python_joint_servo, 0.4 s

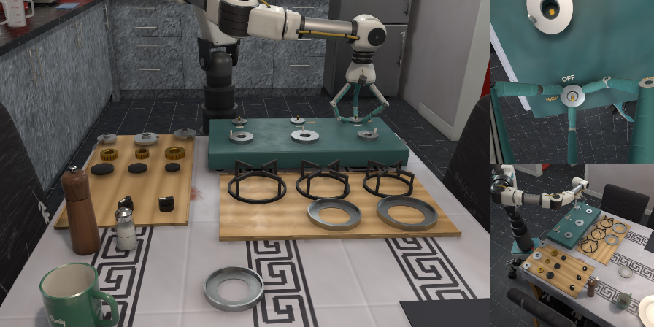R joints 82 2 -90 60 -100 84 42, 573 136 38, 0 0 -100, -96 -29 0, 37, tips 0 -25 166, 22 13 167, -22 12 167. Torso joints 320. Base. Camera 1468 -867 549, -75 50 -44, 56 83 1
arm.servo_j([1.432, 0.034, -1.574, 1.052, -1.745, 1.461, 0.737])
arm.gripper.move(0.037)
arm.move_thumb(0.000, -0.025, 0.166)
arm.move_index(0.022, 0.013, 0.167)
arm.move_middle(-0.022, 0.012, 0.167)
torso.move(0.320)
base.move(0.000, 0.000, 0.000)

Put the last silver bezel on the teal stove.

arm.servo_j([1.456, 0.040, -1.562, 1.071, -1.730, 1.485, 0.746])
arm.gripper.move(0.045)
arm.move_thumb(0.000, -0.028, 0.167)
arm.move_index(0.027, 0.015, 0.167)
arm.move_middle(-0.026, 0.015, 0.167)
